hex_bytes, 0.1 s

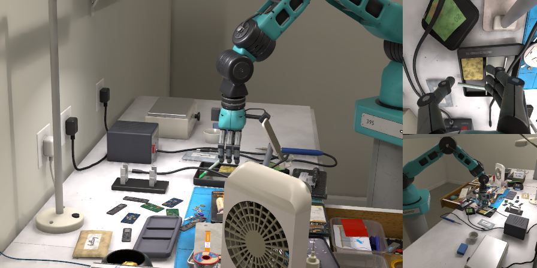R 94 550 1588, 2 100 7, -19 8 -98, 52, tips 0 -34 122, 19 32 123, 0 33 123, -19 33 123. Camera 1369, 1 30 95, 100 -3 0

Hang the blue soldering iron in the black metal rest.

7F07BE7AD800800800826800800800800800800800800800800800800
